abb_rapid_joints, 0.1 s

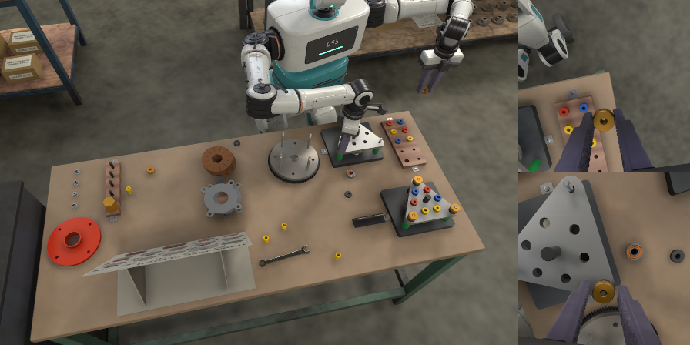R joints 104 27 -98 107 -78 85 -150, 403 -72 106, -1 0 -100, 75 -66 0, 40. L joints 102 69 -81 121 -75 105 36, 360 300 175, 0 0 -100, 31 95 0, 29. Torso joints 296. Base. Camera 980 -695 1157, -48 24 -84, 44 90 0
T_ROB_R: MoveAbsJ [104.2,26.6,-98.2,107.0,-78.1,84.7,-149.8], vmax, fine, tool0;
T_ROB_R: g_MoveTo 39.6;
T_ROB_L: MoveAbsJ [102.1,69.0,-81.0,121.1,-75.4,104.9,36.1], vmax, fine, tool0;
T_ROB_L: g_MoveTo 28.5;
Set_torso [296.3];
Set_base [0.0,0.0,0.0];

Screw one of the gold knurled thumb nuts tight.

T_ROB_R: MoveAbsJ [104.2,26.7,-98.2,107.0,-78.1,84.7,-149.3], vmax, fine, tool0;
T_ROB_R: g_MoveTo 0.0;
T_ROB_L: g_MoveTo 0.0;
